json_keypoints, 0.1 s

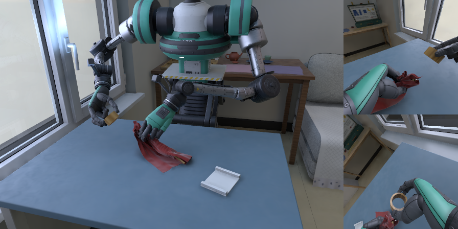R 452 -208 126, 40 82 -41, 60 -58 -55, 45, tips 15 15 125, 24 75 126, 6 76 125, -10 43 56, -22 42 51. L 445 -77 60, -9 -48 -87, -99 17 1, 1, tips 15 -38 126, 25 -55 127, 7 -53 127, -10 -43 56, -22 -42 51. Base. Camera 1180 264 478, -88 -29 -39, -30 95 -3
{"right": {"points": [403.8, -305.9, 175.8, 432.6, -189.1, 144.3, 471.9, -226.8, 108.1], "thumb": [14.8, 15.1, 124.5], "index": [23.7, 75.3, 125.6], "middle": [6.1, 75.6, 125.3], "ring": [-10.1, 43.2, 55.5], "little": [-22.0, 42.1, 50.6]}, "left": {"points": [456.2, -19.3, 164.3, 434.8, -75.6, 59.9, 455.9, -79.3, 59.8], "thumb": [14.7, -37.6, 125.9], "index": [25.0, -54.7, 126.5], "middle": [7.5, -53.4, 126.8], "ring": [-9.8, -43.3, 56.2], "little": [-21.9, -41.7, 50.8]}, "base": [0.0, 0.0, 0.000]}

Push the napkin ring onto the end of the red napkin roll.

{"right": {"points": [375.4, -295.4, 173.8, 423.0, -185.2, 148.7, 447.2, -214.7, 115.8], "thumb": [16.0, 33.1, 122.1], "index": [22.7, 66.0, 124.2], "middle": [5.6, 66.3, 123.0], "ring": [-10.2, 43.5, 55.3], "little": [-21.3, 41.3, 51.2]}, "left": {"points": [456.0, -19.3, 164.4, 435.4, -75.7, 60.1, 455.1, -79.1, 59.9], "thumb": [15.9, -55.5, 120.2], "index": [22.5, -45.9, 123.4], "middle": [6.1, -44.9, 122.6], "ring": [-9.8, -43.4, 56.0], "little": [-21.4, -41.8, 51.6]}, "base": [0.0, -0.1, 0.000]}
